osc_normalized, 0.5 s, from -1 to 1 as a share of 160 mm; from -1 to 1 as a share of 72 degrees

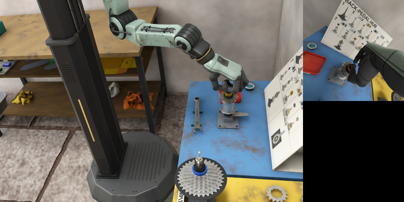R 544 -264 963, 3 0 -100, 98 -20 3, 10, tips 22 35 129, 23 77 130, 8 52 89, -13 48 80. Base. Camera 490 -1179 1679, -20 76 -62, 98 14 -14

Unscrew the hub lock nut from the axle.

[-0.016, 0.000, 0.001, -0.003, 0.002, -0.421, 0.82, 0.000, 0.000, 0.000, 0.000, 0.000, 0.000, 0.000, 0.000, 0.000, 0.000, 0.000, 0.000, 0.000, 0.000, 0.000]
